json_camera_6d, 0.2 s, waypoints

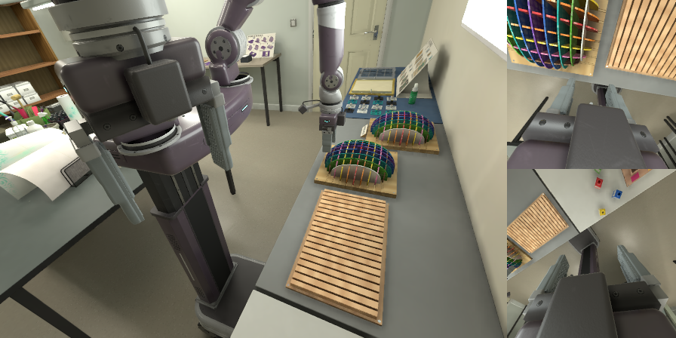R -76 10 241, 13 80 58, -74 47 -48, 94. L 265 -88 813, 15 81 57, -44 57 -69, 59. Base. Camera 613, -13 -81 -58
{"right": {"position": [-0.076, 0.010, 0.241], "rotation": [0.659, 0.367, -0.656, -0.741, 0.467, -0.483], "gripper": 0.094}, "left": {"position": [0.265, -0.088, 0.813], "rotation": [0.883, 0.149, -0.445, -0.444, 0.574, -0.688], "gripper": 0.059}, "base": [0.000, 0.000, 0.000]}

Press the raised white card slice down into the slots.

{"right": {"position": [-0.075, 0.010, 0.241], "rotation": [0.659, 0.367, -0.657, -0.741, 0.467, -0.483], "gripper": 0.094}, "left": {"position": [0.224, -0.101, 0.814], "rotation": [0.885, 0.162, -0.437, -0.445, 0.570, -0.691], "gripper": 0.059}, "base": [0.000, -0.001, 0.000]}
